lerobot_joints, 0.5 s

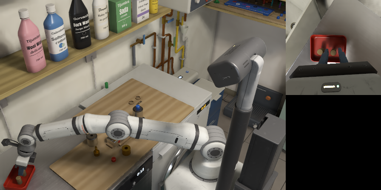R joints -41 69 34 1 57 0, 688 545 43, 25 22 -94, 65 -76 -1, 32. Torso joints 480. Base. Camera -306 886 1147, 51 -61 -61, -77 -64 0
{"j1.pos": -40.8, "j2.pos": 69.4, "j3.pos": 34.4, "j4.pos": 0.5, "j5.pos": 56.6, "j6.pos": 0.0, "grip.pos": 29, "t1.pos": 480.4, "forward.pos": 0.0, "left.pos": 0.0, "turn_left.pos": 0.0}

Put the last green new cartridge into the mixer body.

{"j1.pos": -39.9, "j2.pos": 65.0, "j3.pos": 38.5, "j4.pos": -0.1, "j5.pos": 56.4, "j6.pos": 1.9, "grip.pos": 32, "t1.pos": 480.5, "forward.pos": 0.1, "left.pos": 0.0, "turn_left.pos": 0.0}
